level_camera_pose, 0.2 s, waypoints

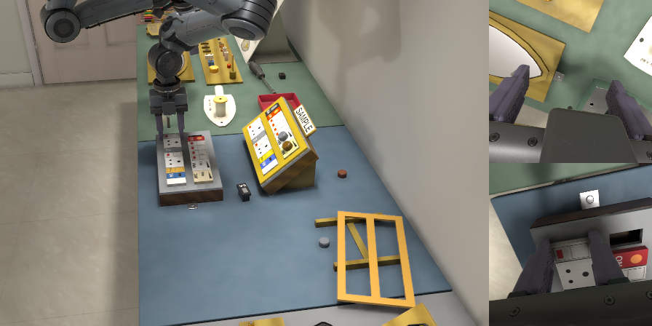R -194 735 1295, 0 100 1, 99 0 16, 43. L -174 637 1701, 7 99 16, 35 12 -93, 94. Base. Camera 789, 0 54 84, 100 0 0
R452684574500600501599500516043 L457659675507599516535512407094 B500500500

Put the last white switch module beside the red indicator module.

R451686573500600500599500516031 L456659675
